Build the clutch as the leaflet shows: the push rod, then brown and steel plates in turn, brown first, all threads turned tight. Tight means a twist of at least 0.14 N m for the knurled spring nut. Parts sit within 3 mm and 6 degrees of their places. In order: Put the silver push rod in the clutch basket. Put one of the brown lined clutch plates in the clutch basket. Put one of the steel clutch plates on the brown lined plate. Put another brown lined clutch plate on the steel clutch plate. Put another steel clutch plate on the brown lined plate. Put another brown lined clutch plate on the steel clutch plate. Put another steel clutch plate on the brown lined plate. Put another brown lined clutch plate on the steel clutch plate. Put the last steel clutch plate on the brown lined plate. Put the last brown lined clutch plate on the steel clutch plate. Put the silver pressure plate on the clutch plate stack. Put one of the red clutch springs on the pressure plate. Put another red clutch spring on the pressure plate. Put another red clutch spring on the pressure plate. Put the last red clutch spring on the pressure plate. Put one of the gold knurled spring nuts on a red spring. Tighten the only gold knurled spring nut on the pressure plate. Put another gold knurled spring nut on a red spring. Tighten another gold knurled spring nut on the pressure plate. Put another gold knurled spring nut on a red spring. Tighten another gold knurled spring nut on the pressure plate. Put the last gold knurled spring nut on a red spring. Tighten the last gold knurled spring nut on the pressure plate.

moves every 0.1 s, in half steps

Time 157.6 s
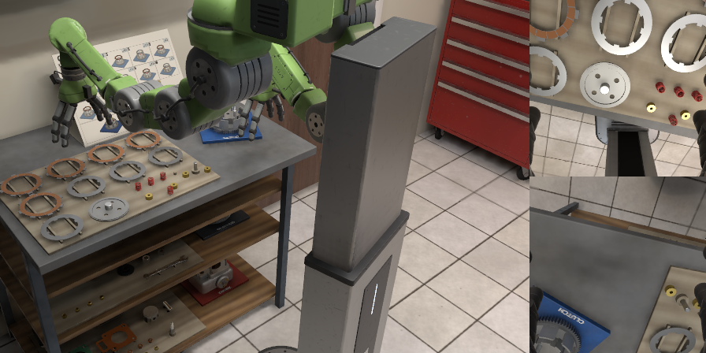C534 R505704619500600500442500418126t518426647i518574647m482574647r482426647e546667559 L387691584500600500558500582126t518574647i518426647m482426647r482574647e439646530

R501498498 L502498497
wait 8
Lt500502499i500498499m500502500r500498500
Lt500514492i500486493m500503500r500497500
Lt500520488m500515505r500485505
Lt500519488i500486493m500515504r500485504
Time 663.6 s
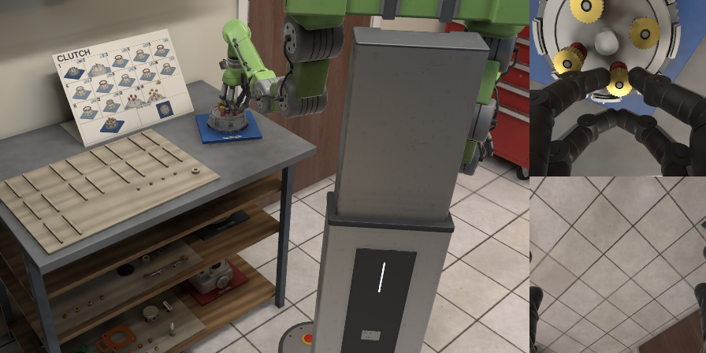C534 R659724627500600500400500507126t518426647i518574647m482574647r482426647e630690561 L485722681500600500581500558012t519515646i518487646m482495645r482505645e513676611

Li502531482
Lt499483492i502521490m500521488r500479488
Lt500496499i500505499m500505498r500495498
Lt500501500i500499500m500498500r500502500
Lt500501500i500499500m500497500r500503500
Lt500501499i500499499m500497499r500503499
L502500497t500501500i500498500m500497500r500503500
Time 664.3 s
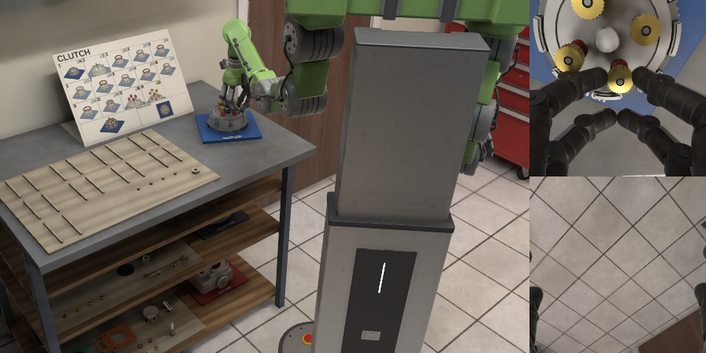C534 R659724626500600500400500507126t518426647i518574647m482574647r482426647e630690561 L485721681500600500581499558017t520517647i518485646m482492645r482507646e513676611

Lt499506500i500493500m500490501r500510501
Lt499511500i500489500m500485501r500515501
Lt499509500i500492500r500514501
Lt500503500i500496501
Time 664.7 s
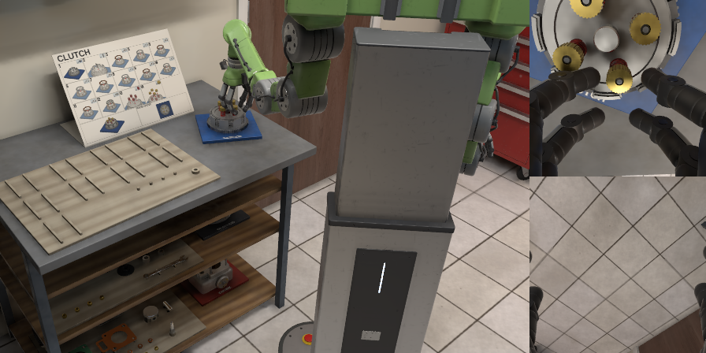C534 R659725626500600500400500507126t518426647i518574647m482574647r482426647e630690561 L485722681501600500581499559033t519527647i518478646m482480646r482520646e513677611

L500494497t500497500i500497501
L501482496r500501500
L503474500500490500500
L507478507500456500500
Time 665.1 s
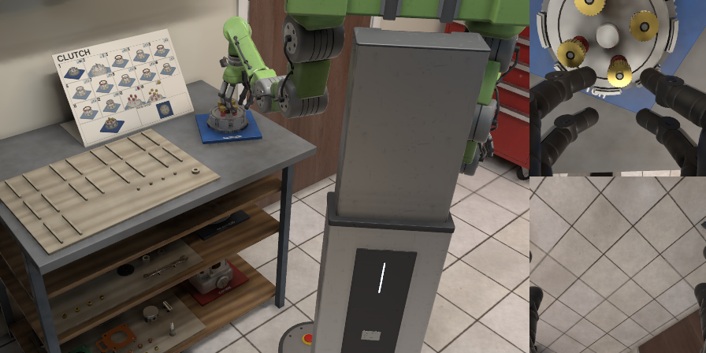C534 R659724626500600500400500507126t518426647i518574647m482574647r482426647e630690561 L485719681500600500580499561033t519524647i518475647m482476646r482524646e513675611

L507486517500426500500i500501500
L506492522500412500500
L504494525500410500500
L501496526500408500500
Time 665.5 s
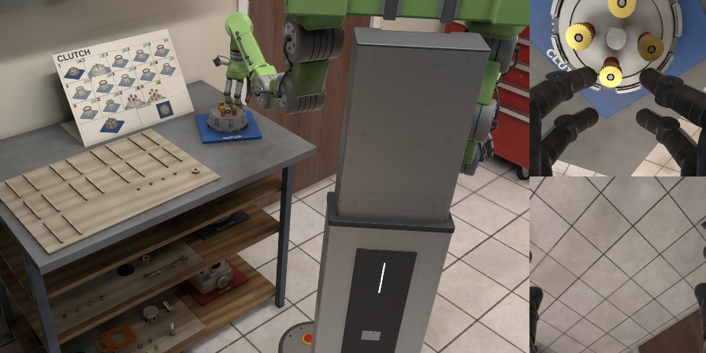C534 R659725626500600500400500507126t518426647i518574647m482574647r482426647e630690561 L486717685500600500534500594032t519524647i518476647m482476646r482524646e513675615

L498496526500408500500
L497496525500410500500
L497496525500410500500
L495498524502408501500
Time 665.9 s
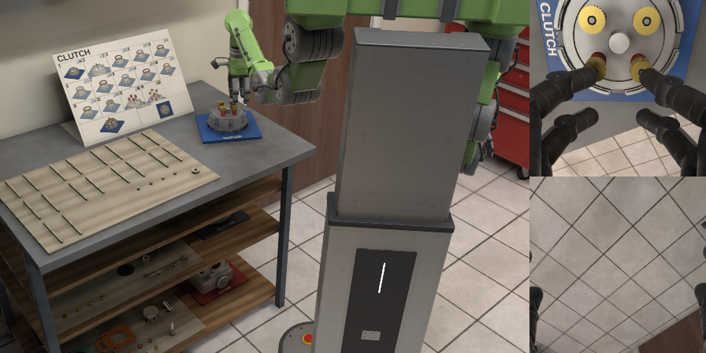C534 R659724626500600500400500507126t518426647i518574647m482574647r482426647e630690561 L486717691500600500470500596032t519524647i518476647m482476646r482524646e511674621

L492500524502408501500
L489500522500410500500
L486500519500410500500
L484500518502408501500
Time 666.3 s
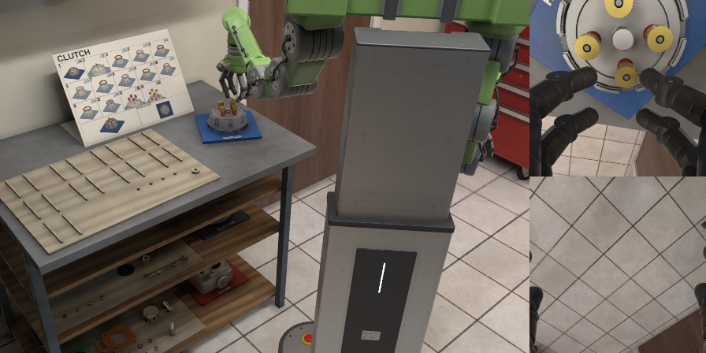C534 R659724626500600500400500507126t518426647i518574647m482574647r482426647e630690561 L484717696500600499419501558032t519524647i518476647m482476646r482524646e509672626

L487502515502420501500
L494510508503452500500
L499518502
L500518497
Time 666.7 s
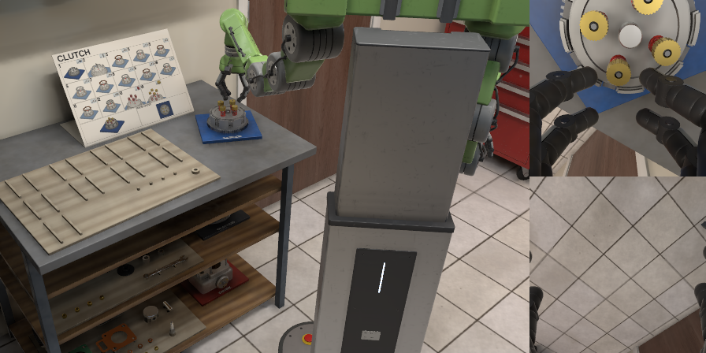C534 R659724626500600500400500507126t518426647i518574647m482574647r482426647e630690561 L482720698500600500403500524032t519524647i518476647m482476646r482524646e508671627

L501512496500500500500
L501506496
hold
L501498498
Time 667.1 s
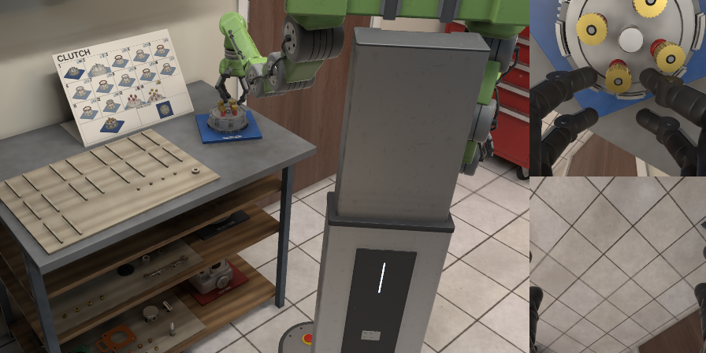C534 R659724626500600500400500507126t518426647i518574647m482574647r482426647e630690561 L482722698500600500403500524032t519524647i518476647m482476646r482524646e508672627

hold
Lt500496500i500504500m500503500r500496500
Lt500495500i500505500m500504500r500495500
Lt500495500i500505500
Lt500495500i500505500m500504500r500495500
Lt500495500i500505500m500504500r500495500
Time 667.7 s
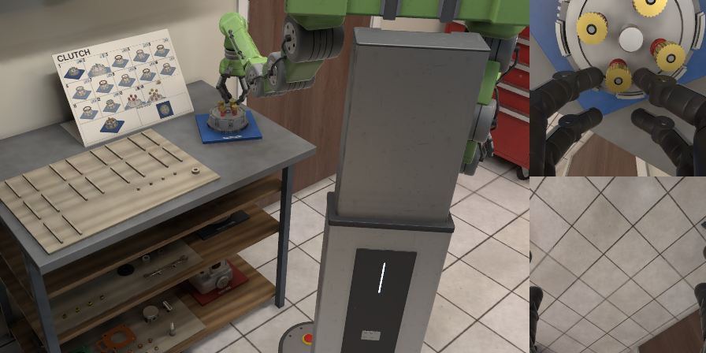C534 R659724626500600500400500507126t518426647i518574647m482574647r482426647e630690561 L482722698500600500403500524021t519518647i518482647m482480646r482519646e508672627

Lt500495500i500505500
Lt500499500i500505500m500504501r500495500
Li500500499m500504500r500495500
Lt500500499i500500499m500504500
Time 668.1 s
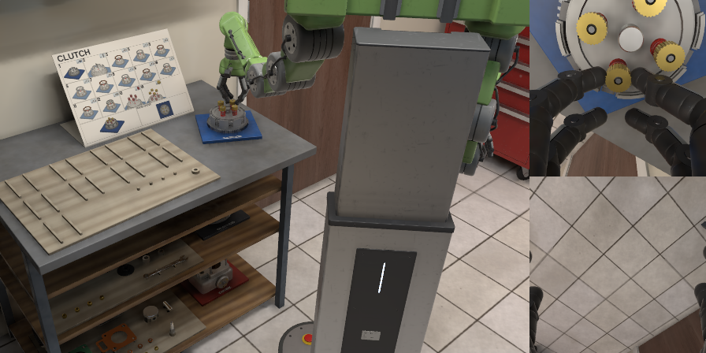C534 R659724626500600500400500507126t518426647i518574647m482574647r482426647e630690561 L482722698500600500403500524017t519517647i518484647m482484647r482514647e508672627

Lm500505500r500495500
Lm500505500r500495500
Lm500505500r500495500
Lm500505500r500495500
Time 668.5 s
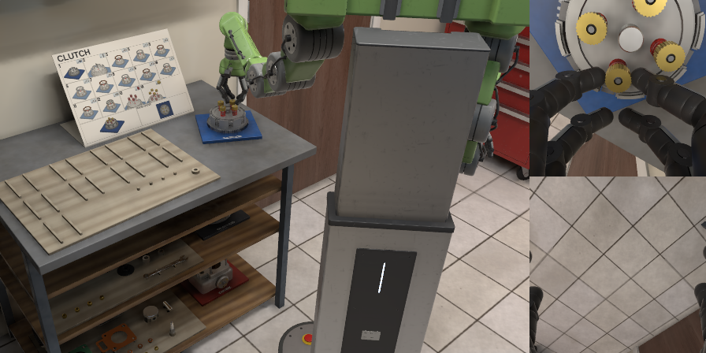C534 R659724626500600500400500507126t518426647i518574647m482574647r482426647e630690561 L482722698500600500403500524018t519517647i518483647m482490647r482508647e508672627

Lm500505500r500496500
Lm500505500
Lt500493498i500510497m500509496r500491496
Lt500484493i500523490m500521487r500478487
Lt500476488i500533481m500531478r500467477
Li500533481m500531478
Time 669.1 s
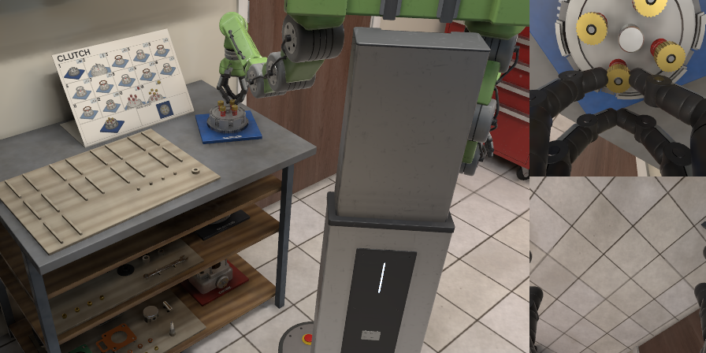C534 R659724626500600500400500507126t518426647i518574647m482574647r482426647e630690561 L482722698500600500403500524013t519515646i518485646m482495645r482505646e508672627

Lt500476488i500533481m500531479r500468478
L502496497500504500500
L504496498500518500500
L507496498500532500500i500533482
L508496496500540500500
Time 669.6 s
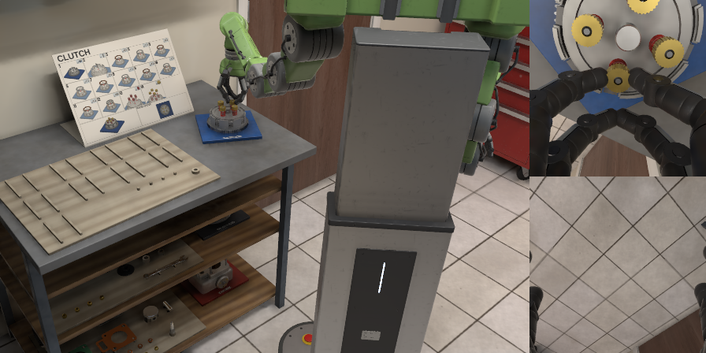C534 R659724626500600500400500507126t518426647i518574647m482574647r482426647e630690561 L482722698500600500406500535013t519514646i518486646m482495645r482504646e509672627

L508496496500540500500
L508498496500540500500
L506496495502540501500
L507496493502540501500
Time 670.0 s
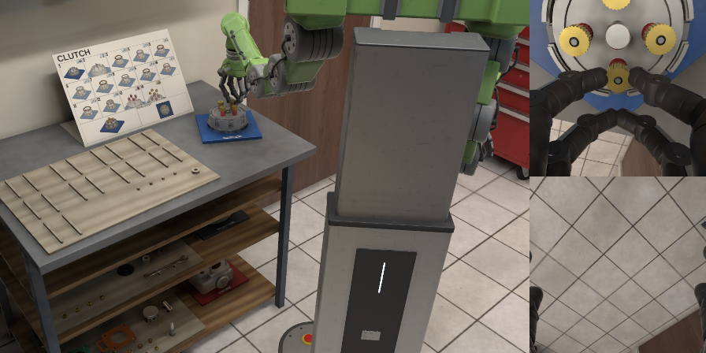C534 R659724626500600500400500507126t518426647i518574647m482574647r482426647e630690561 L483722698500600500420500560013t520514646i518485646m482495645r482504646e509672626

L507498493499540502500
L506498495499540502500
L508496496500534500500
L507496498500520500500
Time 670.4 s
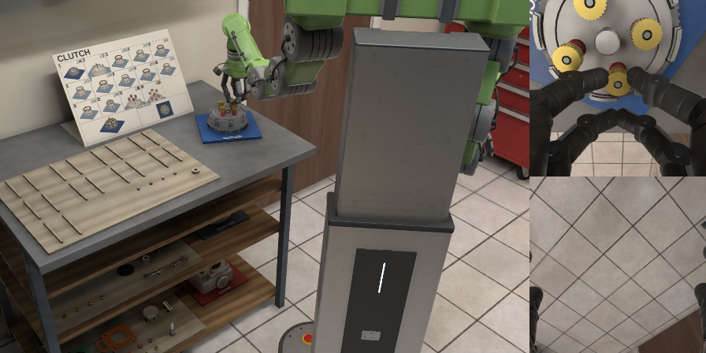C534 R659724626500600500400500507126t518426647i518574647m482574647r482426647e630690561 L483722697500600500437500577011t520513646i518486646m482495645r482504646e510673625

hold
hold
L502498497
hold
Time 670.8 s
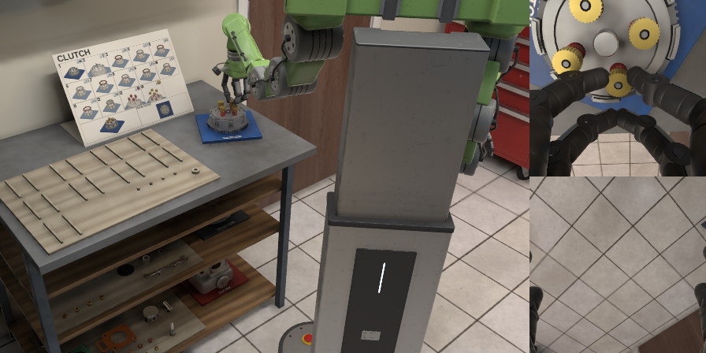C534 R659724626500600500400500507126t518426647i518574647m482574647r482426647e630690561 L483722696500600500441500581011t520513646i518486646m482495645r482504646e510673625

Lt498478489i501532482
Li501532482
Li502532482
L501498498i502532482
Lm500530480
Lm500529480r500469479
Lr500470479
L501498498m500528480
Lm500527480r500471479
Lr500472479
Lm500526480r500473479
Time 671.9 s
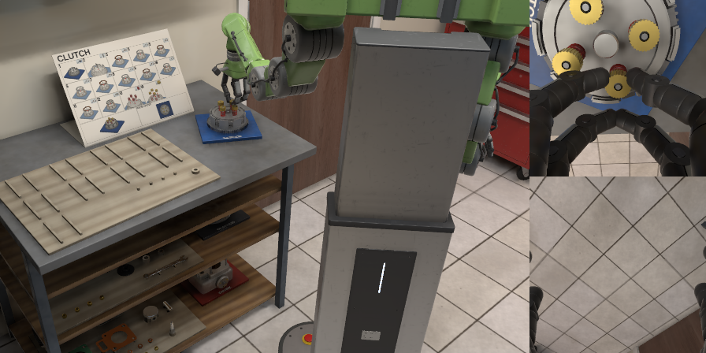C534 R659724626500600500400500507126t518426647i518574647m482574647r482426647e630690561 L483722696500600500441500581011t519513646i518486646m482494644r482504644e510673625

Lt499484493i500524489m500517488r500483487
Lt500495498i500507497m500501498r500499498
Lt500501500i500499500m500493502r500507502
Lt500501500i500499500m500492502r500508502
Lt500502500i500499500m500492502r500508502
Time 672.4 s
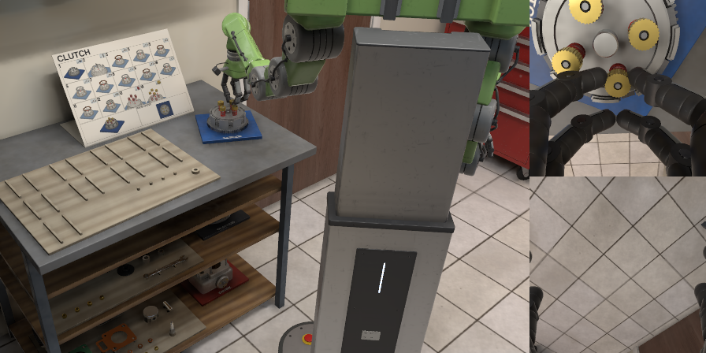C534 R659724626500600500400500507126t518426647i518574647m482574647r482426647e630690561 L483722696500600500441500581015t519515646i518484646m482489644r482509645e510673625

Lt500502500i500499500r500505501
Lt500507500i500494500m500492501r500508501
Lt499510500i500489500m500489501r500514501
Lt499508500i500487500m500490501r500512501
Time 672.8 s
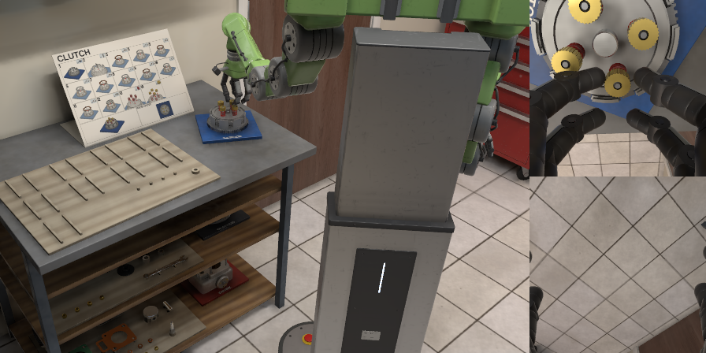C534 R659724626500600500400500507126t518426647i518574647m482574647r482426647e630690561 L483722696500600500441500581024t519521646i518482646m482481646r482518646e510673625

Lt499503501i500487501
Li500487501
Lt500499500i500487501
L502500494500490500500i500487502m500500501r500499500
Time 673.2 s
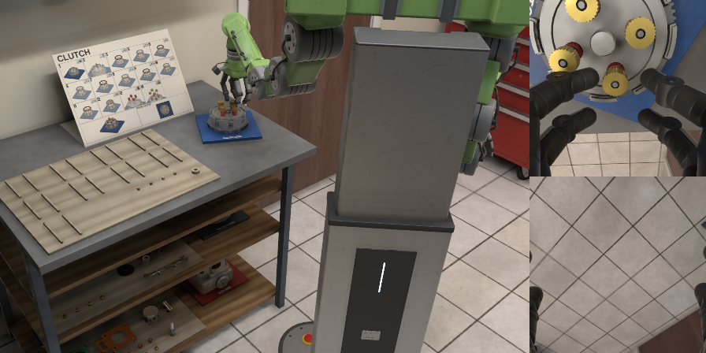C534 R659725626500600500400500507126t518426647i518574647m482574647r482426647e630690561 L483722697500600500441500581031t518524647i518478645m482475646r482526646e510673625

L502498501501458498500i500486502r500499500
L501498506501424498500i500486503m500501500
L494498508500404500500i500492502
L491498506500410500500i500506500r500499500
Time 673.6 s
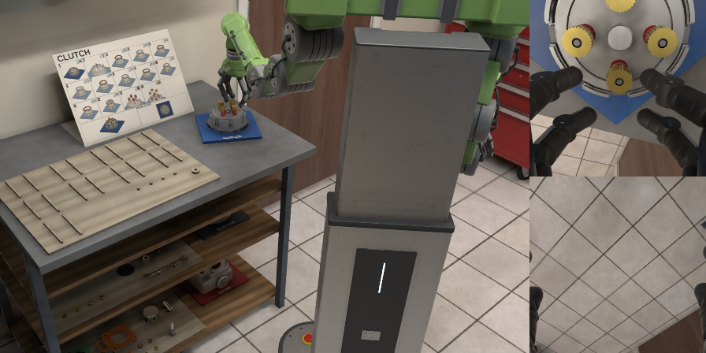C534 R659724626500600500400500507126t518426647i518574647m482574647r482426647e630690561 L483722698500600500412500547044t518524646i518464647m482475647r482525646e509672626

L493498502500444500500i500511499m500501500
hold
hold
Li500503500
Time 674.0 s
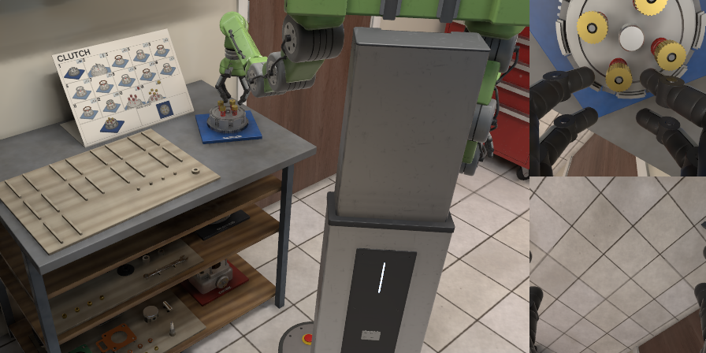C534 R659724626500600500400500507126t518426647i518574647m482574647r482426647e630690561 L482722699500600500403500524034t518524646i518474646m482476646r482524646e508671627

Lt500497500i500502500m500503500r500497500
Lt500496500i500504500m500505500r500495500
Lt500496500i500504500
Lt500496500i500504500m500505500r500495500
Lt500496500i500504500m500505500r500495500
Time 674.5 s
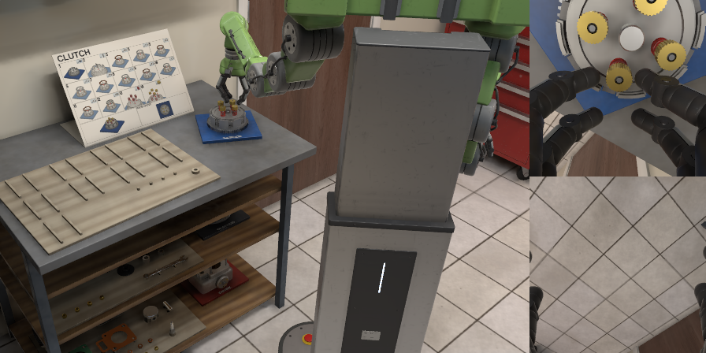C534 R659724626500600500400500507126t518426647i518574647m482574647r482426647e630690561 L482722698500600500403500524025t518520646i518479646m482481646r482519646e509671627

Lt500496500i500504500m500505500
Lt500496500i500504500m500505500r500495500
Lt500501500i500504500m500505500r500495500
Lt500501500i500504500m500505500
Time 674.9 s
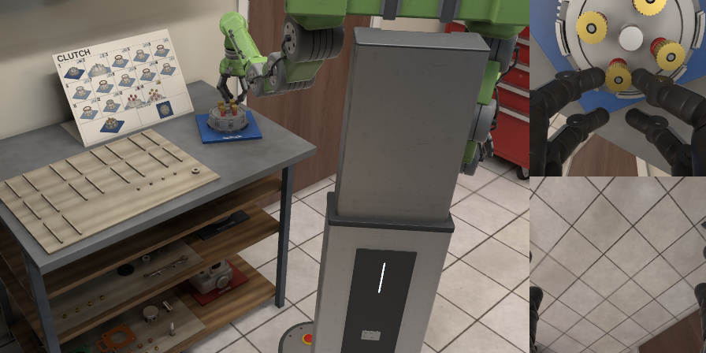C534 R659724626500600500400500507126t518426647i518574647m482574647r482426647e630690561 L482722698500600500403500524018t518517647i518483646m482486647r482514646e508671627

Li500500501m500505500r500495500
Li500499500m500505500r500495500
Lm500505500r500495500
Lm500505500r500495500
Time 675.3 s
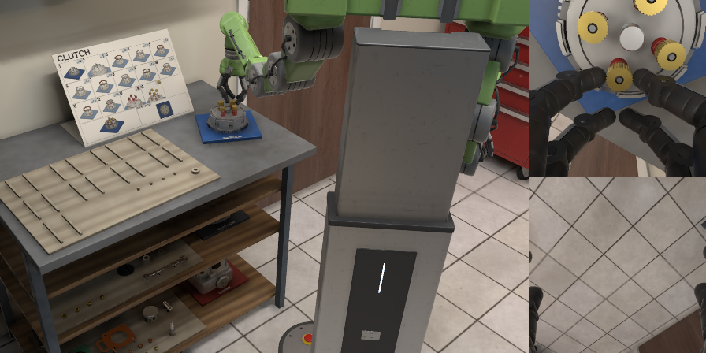C534 R659724626500600500400500507126t518426647i518574647m482574647r482426647e630690561 L482722698500600500403500524019t518518647i518483647m482492647r482508647e509671627

Lt500499499i500502499m500501499r500499499
Lt500489496i500517494m500514493r500486493
Lt500480491i500529486m500526484r500474484
Lt500475488i500535480m500532478r500468478
Li500533481m500531479r500469479
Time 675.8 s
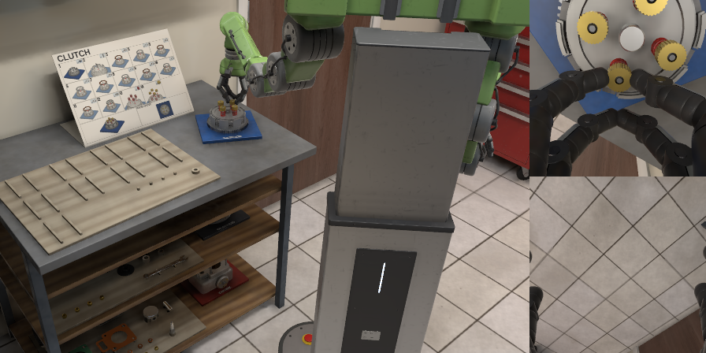C534 R659724626500600500400500507126t518426647i518574647m482574647r482426647e630690561 L482722698500600500403500525014t518515646i518486646m482495645r482505645e509672627

L501498498500502500500r500470480
L502498497500516500500
L505498496502530501500
L506498495502538501500
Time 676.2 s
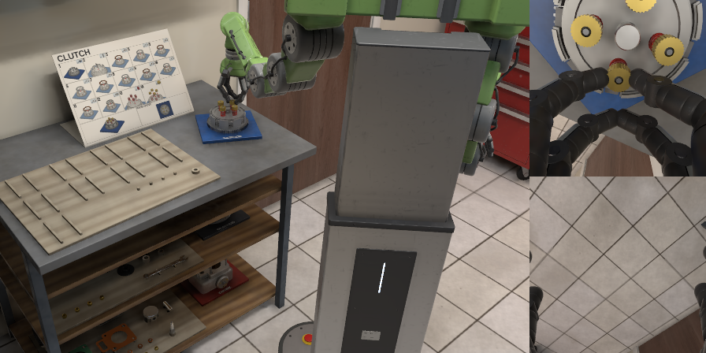C534 R659724626500600500400500507126t518426647i518574647m482574647r482426647e630690561 L482722698500600500406500535013t518515646i518486646m482495645r482505645e509672627

L506496495500540500500
L506498495500540500500
L505498494500540500500
L505498494500540500500
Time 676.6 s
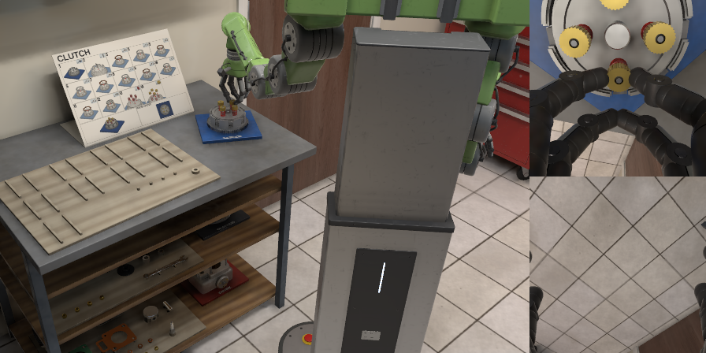C534 R659724626500600500400500507126t518426647i518574647m482574647r482426647e630690561 L483722698500600500422500562013t519515646i518486646m482495645r482505645e509672626

L505498494500540500500
L505498494500540500500
L505498494500536500500
L504498495500522500500
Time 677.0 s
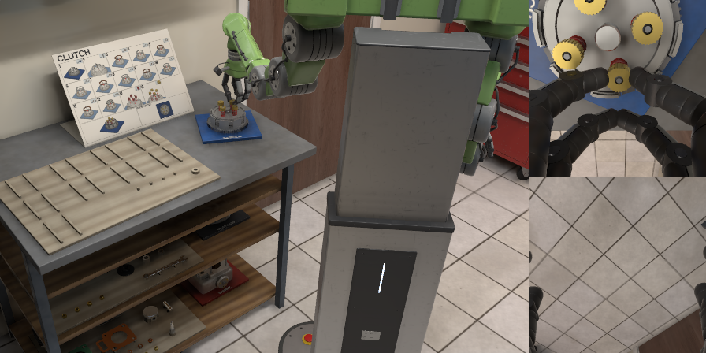C534 R659724626500600500400500507126t518426647i518574647m482574647r482426647e630690561 L484722697500600500440500580013t520515646i518486646m482495645r482505645e510673625

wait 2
Lt499484493i501524488m500522487r500478487
Lt500495498i500508497m500507497r500493497
Lt500501500i500499500m500499500r500501500
Lt500501500i500499500m500499500r500501500
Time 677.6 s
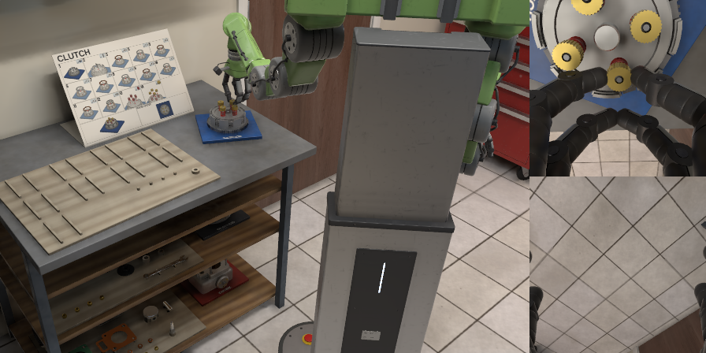C534 R659724626500600500400500507126t518426647i518574647m482574647r482426647e630690561 L484722697500600500441500580016t520516646i518484646m482494646r482507646e510673625

L500498497t499502500i500498500m500499500r500501500
Lt500502500i500498500m500498500r500502500
Lt499506500i500494500m500492500r500508500
Lt499509500i500492500m500485500r500515500
Lt499506501m500486501r500514501
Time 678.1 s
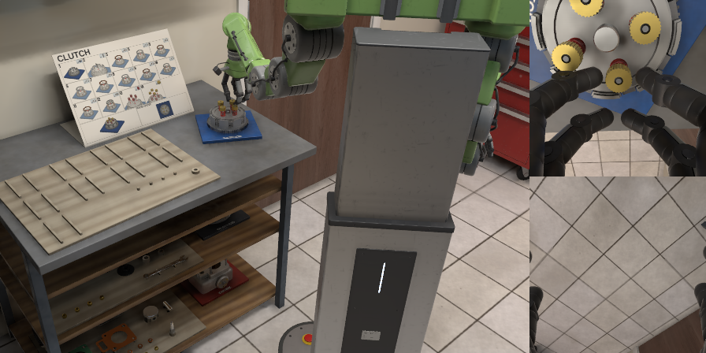C534 R659724626500600500400500507126t518426647i518574647m482574647r482426647e630690561 L484722697500600500441500581028t519522646i518479646m482487646r482513646e510673625

Lt499502500i500497500m500490501r500510501
L501494498m500495501
L501482498t500499500
L500472497500492500500
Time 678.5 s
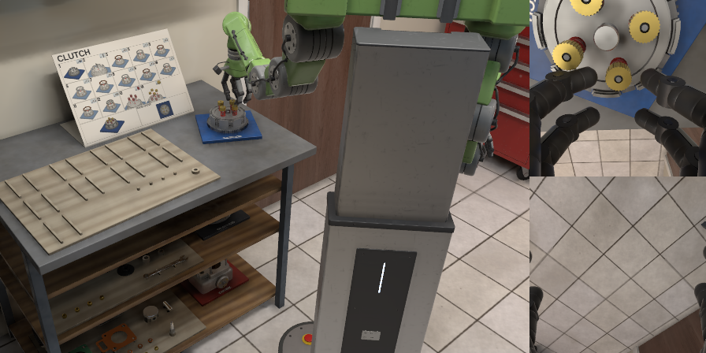C534 R659724626500600500400500507126t518426647i518574647m482574647r482426647e630690561 L484721697500600500441500581032t518525646i518476646m482477647r482523646e510672625

L490476500500462500500m500499500r500501500
L482486501500430500500
L476492502500412500500
L474494501500408500500
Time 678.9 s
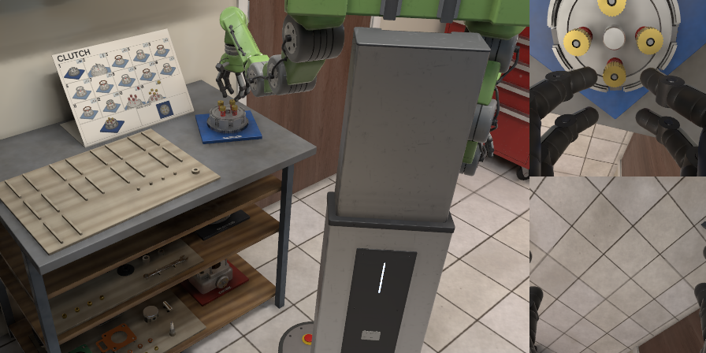C534 R659724626500600500400500507126t518426647i518574647m482574647r482426647e630690561 L481717697500600500413500550032t519524646i518476646m482476647r482524646e508671627

L473494500500408500500
L474496498500410500500
L475496494500410500500
L474498491500408500500
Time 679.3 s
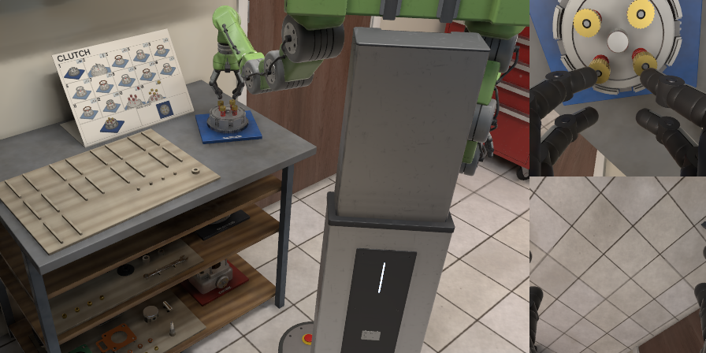C534 R659724626500600500400500507126t518426647i518574647m482574647r482426647e630690561 L476717698500600500400500496032t519524646i518476646m482476647r482524646e505669628

L474500488500408500500
L474500488500410500500
L476498485500410500500
L479500485500408500500
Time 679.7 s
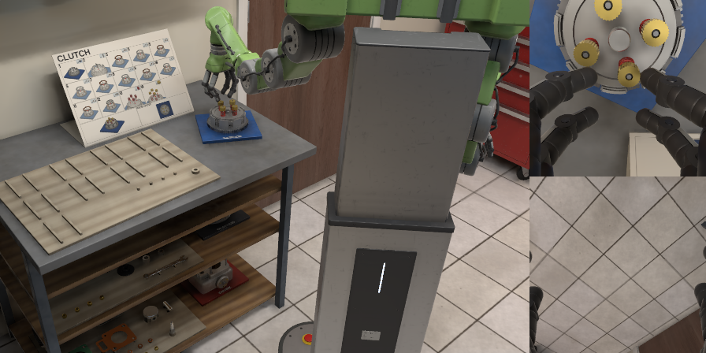C534 R659724626500600500400500507126t518426647i518574647m482574647r482426647e630690561 L470717695500600500428500430032t519524646i518476646m482476647r482524646e502669627

L482500484500408500500
L483502483500418500500
L489512487500450500500
L499520494499482502500
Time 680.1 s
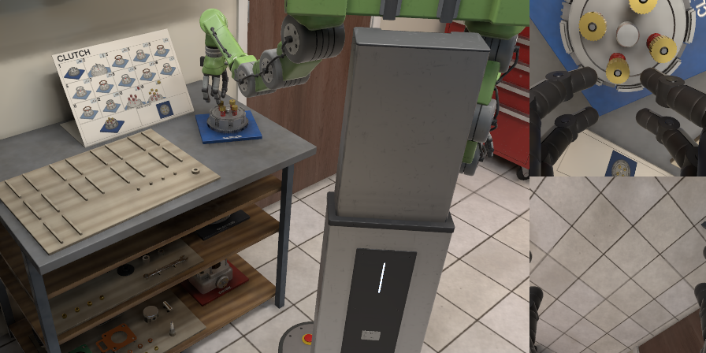C534 R659724626500600500400500507126t518426647i518574647m482574647r482426647e630690561 L466718693500600500475500403032t519524646i518476646m482476647r482524646e501671625

L503518500
L503512500502500501500
hold
hold
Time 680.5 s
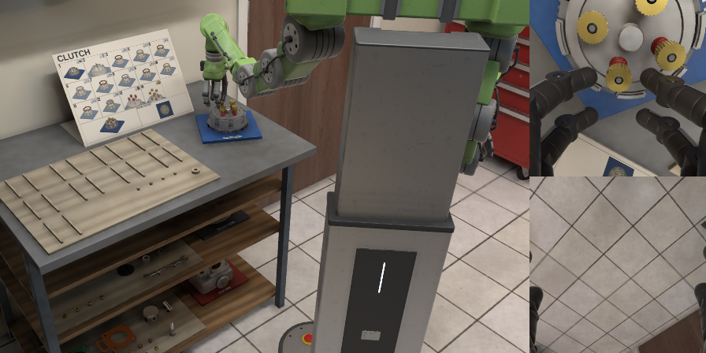C534 R659724626500600500400500507126t518426647i518574647m482574647r482426647e630690561 L466722693500600500476500403032t519524646i518476646m482476647r482524646e501671625

hold
hold
Lt500497500i500502500m500504500r500497500
Lt500495500i500504500m500506500r500495500
hold
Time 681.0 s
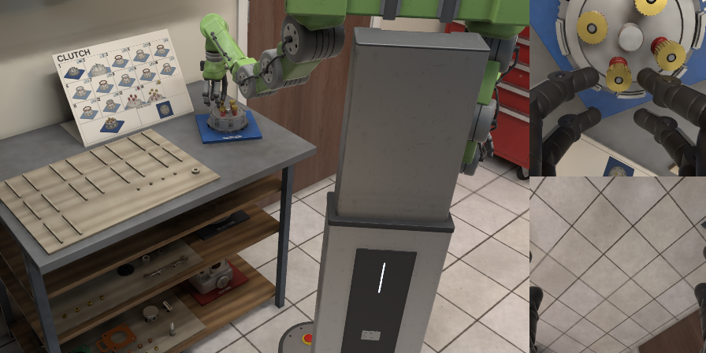C534 R659724626500600500400500507126t518426647i518574647m482574647r482426647e630690561 L466722693500600501476500403028t519522646i518478646m482479647r482522646e501672625

Lt500495500i500504500m500506499r500495500
Lt500495500i500504500m500506499r500495500
Lt500495500i500504500m500505500r500495500
Lt500498500i500504500m500504500r500495500
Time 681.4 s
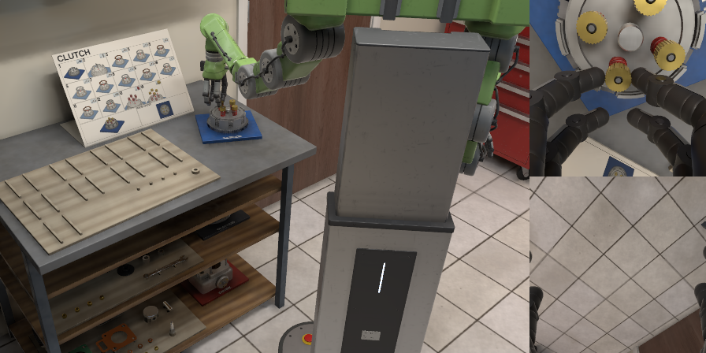C534 R659724626500600500400500507126t518426647i518574647m482574647r482426647e630690561 L466722693500600501476500403018t519516647i518483646m482486646r482515647e501672625

Lt500501500i500504500m500504500r500495500
Li500499500m500505500r500495500
Lr500495500
Lm500504500r500495500
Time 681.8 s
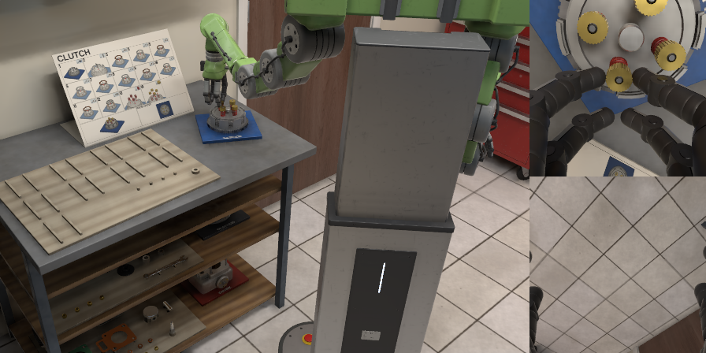C534 R659724626500600500400500507126t518426647i518574647m482574647r482426647e630690561 L466722693500600500476500403020t519518647i518483646m482490647r482510647e501672625

Lm500505500r500495500
Lm500505500r500495500
Lt500493498i500508498m500507497r500493497
Lt500484494i500522491m500520489r500480489
